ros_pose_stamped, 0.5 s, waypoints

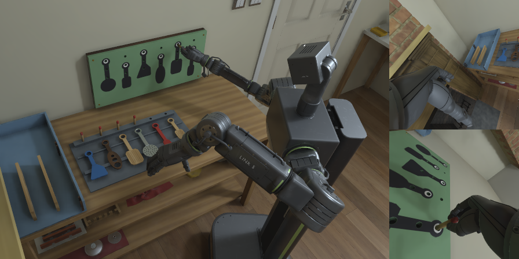R 463 -673 307, 56 -83 2, 75 51 42, 3, tips 13 32 104, 20 49 106, 5 46 105, -9 36 47, -18 35 43. L 504 293 547, 0 0 -100, -100 0 0, 81, tips 13 10 103, 18 -89 104, 3 -90 105, -11 -90 102, -24 -88 86. Base. Camera 511 854 1276, -7 -70 -71, -99 0 10
right_pose: {position: {x: 0.4632, y: -0.6727, z: 0.3071}, orientation: {x: 0.455, y: 0.533, z: -0.190, w: 0.687}}
right_gripper: {position: 0.0030}
right_thumb: {thumb_x: 0.0132, thumb_y: 0.0316, thumb_z: 0.1043}
right_index: {index_x: 0.0197, index_y: 0.0487, index_z: 0.1056}
right_middle: {middle_x: 0.0053, middle_y: 0.0456, middle_z: 0.1051}
right_ring: {ring_x: -0.0087, ring_y: 0.0356, ring_z: 0.0473}
right_little: {little_x: -0.0181, little_y: 0.0346, little_z: 0.0431}
left_pose: {position: {x: 0.5041, y: 0.2930, z: 0.5465}, orientation: {x: 0.708, y: -0.706, z: 0.001, w: 0.002}}
left_gripper: {position: 0.0806}
left_thumb: {thumb_x: 0.0126, thumb_y: 0.0103, thumb_z: 0.1033}
left_index: {index_x: 0.0177, index_y: -0.0890, index_z: 0.1043}
left_middle: {middle_x: 0.0034, middle_y: -0.0895, middle_z: 0.1052}
left_ring: {ring_x: -0.0105, ring_y: -0.0901, ring_z: 0.1021}
left_little: {little_x: -0.0237, little_y: -0.0879, little_z: 0.0857}
base: {forward: 0.0000, left: 0.0000, turn_left: 0.000}

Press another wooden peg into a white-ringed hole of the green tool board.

right_pose: {position: {x: 0.4575, y: -0.6650, z: 0.3040}, orientation: {x: 0.457, y: 0.534, z: -0.191, w: 0.686}}
right_gripper: {position: 0.0000}
right_thumb: {thumb_x: 0.0139, thumb_y: 0.0419, thumb_z: 0.1004}
right_index: {index_x: 0.0178, index_y: 0.0394, index_z: 0.1023}
right_middle: {middle_x: 0.0054, middle_y: 0.0433, middle_z: 0.1043}
right_ring: {ring_x: -0.0088, ring_y: 0.0358, ring_z: 0.0471}
right_little: {little_x: -0.0178, little_y: 0.0346, little_z: 0.0430}
left_pose: {position: {x: 0.5057, y: 0.2896, z: 0.5468}, orientation: {x: 0.708, y: -0.706, z: 0.000, w: 0.001}}
base: {forward: 0.0002, left: -0.0003, turn_left: 0.000}
